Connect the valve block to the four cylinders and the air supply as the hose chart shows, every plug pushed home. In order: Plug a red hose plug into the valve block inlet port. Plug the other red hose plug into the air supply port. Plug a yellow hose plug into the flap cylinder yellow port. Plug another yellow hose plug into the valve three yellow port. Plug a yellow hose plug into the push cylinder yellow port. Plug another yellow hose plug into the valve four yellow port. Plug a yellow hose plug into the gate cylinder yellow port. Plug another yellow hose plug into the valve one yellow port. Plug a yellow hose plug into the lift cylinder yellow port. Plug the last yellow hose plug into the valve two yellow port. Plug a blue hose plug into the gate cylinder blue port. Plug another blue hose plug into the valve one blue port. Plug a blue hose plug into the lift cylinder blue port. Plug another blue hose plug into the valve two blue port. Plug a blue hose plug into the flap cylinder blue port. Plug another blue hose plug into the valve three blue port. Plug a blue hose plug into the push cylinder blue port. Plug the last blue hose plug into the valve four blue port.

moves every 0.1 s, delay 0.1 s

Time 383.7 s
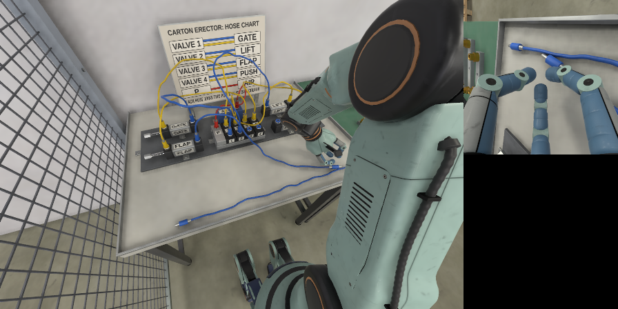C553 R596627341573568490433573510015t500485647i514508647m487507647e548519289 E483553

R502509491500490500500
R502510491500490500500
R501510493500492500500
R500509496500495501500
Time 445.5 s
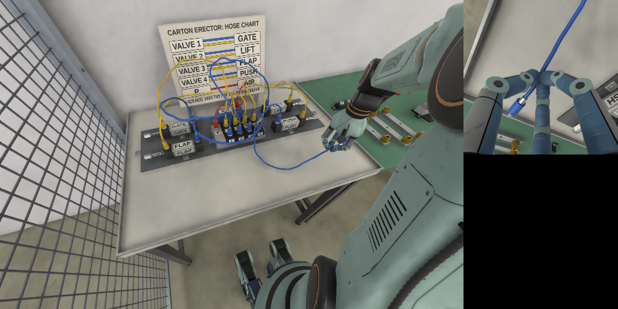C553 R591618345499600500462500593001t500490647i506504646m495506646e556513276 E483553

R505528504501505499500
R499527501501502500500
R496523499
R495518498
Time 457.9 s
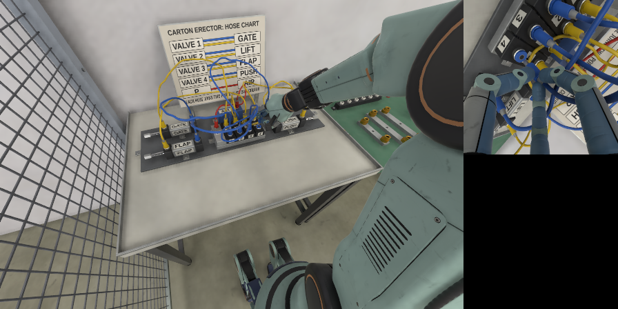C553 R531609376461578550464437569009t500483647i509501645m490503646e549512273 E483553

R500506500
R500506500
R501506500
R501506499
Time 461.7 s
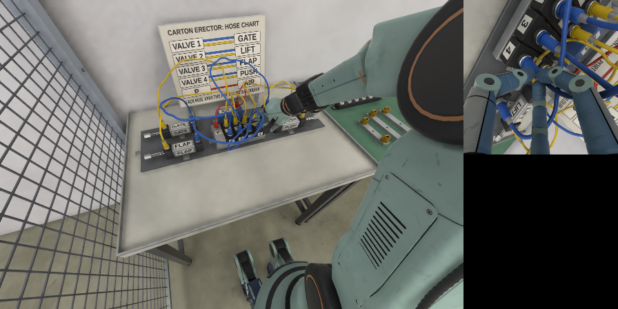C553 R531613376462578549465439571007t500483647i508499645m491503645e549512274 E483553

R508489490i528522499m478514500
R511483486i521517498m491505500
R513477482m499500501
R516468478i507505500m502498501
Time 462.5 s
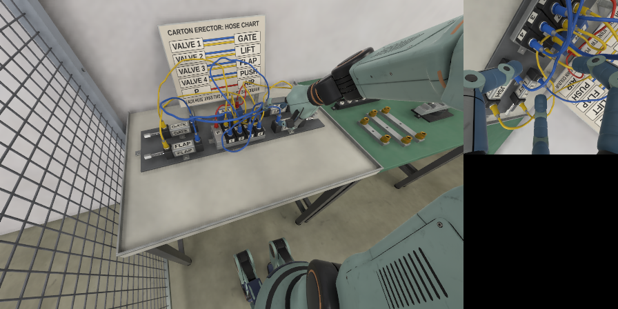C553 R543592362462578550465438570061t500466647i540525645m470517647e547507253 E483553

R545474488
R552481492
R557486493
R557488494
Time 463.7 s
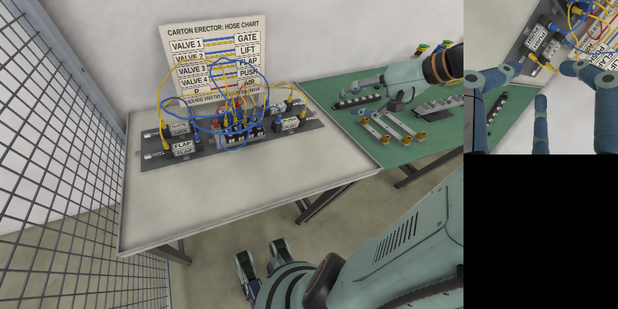C553 R588573353461578549465438571052t500466647i529517646m470517647e551508262 E483553

hold
hold
hold
hold
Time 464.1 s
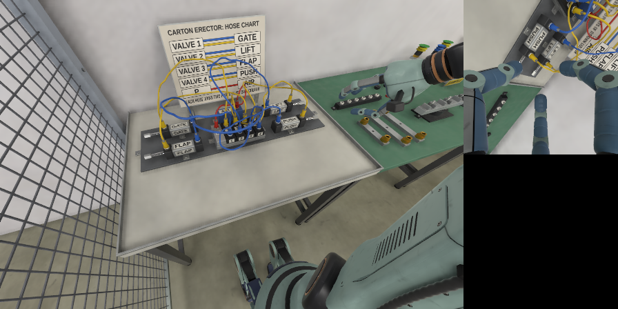C553 R588573353462578549465438571052t500466647i529517646m470517647e551508261 E483553

hold
hold
hold
hold
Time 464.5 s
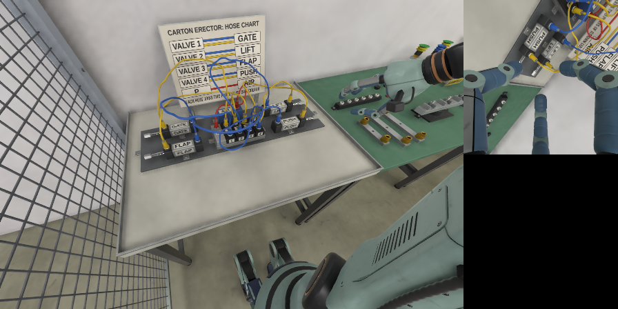C553 R588573353462578549465438571052t500466647i529517646m470517647e551508261 E483553

done
